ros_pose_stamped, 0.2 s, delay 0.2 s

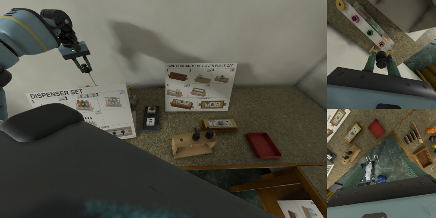R 438 -358 499, 0 0 -100, 0 -100 0, 110. L 459 642 267, 1 0 -100, -84 55 -1, 31. Base. Head 25 50. Camera 140 32 586, 58 27 -77, 42 -91 0
right_pose: {position: {x: 0.4382, y: -0.3579, z: 0.4986}, orientation: {x: -1.000, y: 0.001, z: -0.001, w: 0.000}}
right_gripper: {position: 0.1100}
left_pose: {position: {x: 0.4590, y: 0.6422, z: 0.2671}, orientation: {x: -0.476, y: 0.880, z: -0.003, w: 0.004}}
left_gripper: {position: 0.0306}
base: {forward: 0.0000, left: 0.0000, turn_left: 0.000}
head: {pan: 0.437, tilt: 0.874}

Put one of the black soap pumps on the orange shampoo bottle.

right_pose: {position: {x: 0.4379, y: -0.3578, z: 0.4982}, orientation: {x: -1.000, y: 0.001, z: -0.001, w: 0.000}}
left_pose: {position: {x: 0.4596, y: 0.6427, z: 0.2198}, orientation: {x: -0.475, y: 0.880, z: -0.003, w: 0.006}}
left_gripper: {position: 0.0014}
